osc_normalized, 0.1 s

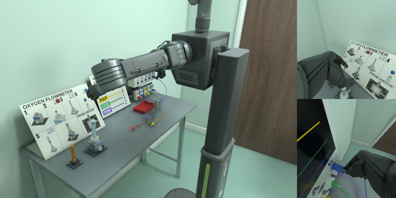R 627 -486 158, 45 38 -80, 3 -91 -42, 0, tips 3 44 101, 15 39 104, 5 39 54, -8 36 47, -18 35 43. L 430 328 314, 58 -27 -77, -42 -91 0, 21, tips 13 -16 104, 13 -63 106, 5 -36 62, -8 -34 55, -18 -33 50. Base. Camera -387 964 736, 55 -73 -40, -79 -61 1

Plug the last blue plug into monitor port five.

[-0.007, -0.005, -0.001, 0.000, 0.000, 0.000, 1.00, -0.007, -0.081, 0.028, -0.013, 0.081, 0.035, 0.000, -0.003, 0.013, 0.000, -0.007, 0.014, 0.000, -0.001, 0.011, 0.000, 0.000, 0.000, 0.000, 0.000, 0.000, 0.48, 0.000, 0.000, 0.000, 0.000, 0.000, 0.000, 0.000, 0.000, 0.000, 0.000, 0.000, 0.000, 0.000, 0.000, 0.000, 0.000, 0.000, 0.000]
